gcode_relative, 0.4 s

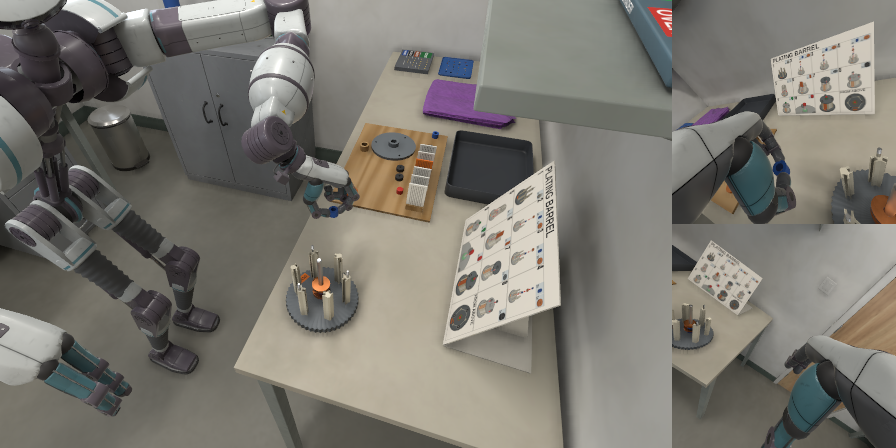R 515 -496 340, 0 0 -100, 100 0 0, 119, tips 21 -14 152, 30 130 154, 6 130 155. L 722 50 167, 13 -10 -99, -81 -58 -4, 8, tips 25 -37 133, 27 -75 135, 9 -56 78. Base. Camera 915 -585 844, -20 65 -73, 96 27 -2

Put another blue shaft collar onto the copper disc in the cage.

T2 G91 G1 X6.2 Y-104.2 Z17.1 A-0.2 B0.2 C-2.4 S0.0
